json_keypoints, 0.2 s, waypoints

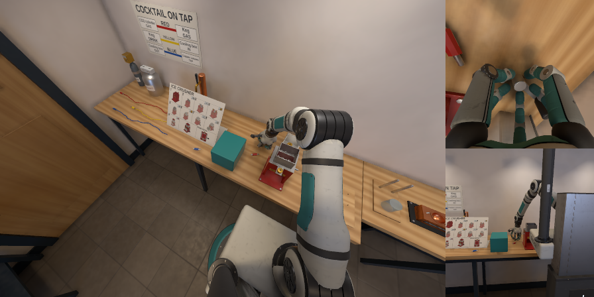R 657 270 21, 24 8 -97, 89 -42 18, 38, tips 0 -27 146, 25 -8 146, 16 22 146, -15 22 147, -25 -8 146. Base. Camera 5 224 839, 48 27 -83, 50 -87 0
{"arm": {"points": [628.3, 260.5, 137.5, 631.2, 282.3, 16.1, 682.4, 258.2, 26.6], "thumb": [0.0, -26.8, 146.5], "index": [25.0, -8.0, 146.5], "middle": [15.8, 22.0, 146.4], "ring": [-15.3, 21.6, 146.6], "little": [-25.4, -8.5, 146.3]}, "base": [0.0, 0.0, 0.000]}

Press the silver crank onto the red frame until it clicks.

{"arm": {"points": [628.8, 260.1, 137.0, 631.7, 282.1, 15.6, 683.1, 257.8, 26.2], "thumb": [0.0, -26.7, 146.3], "index": [25.4, -8.2, 146.6], "middle": [16.0, 22.3, 146.5], "ring": [-15.5, 21.9, 146.7], "little": [-25.7, -8.5, 146.5]}, "base": [0.0, -0.1, 0.000]}
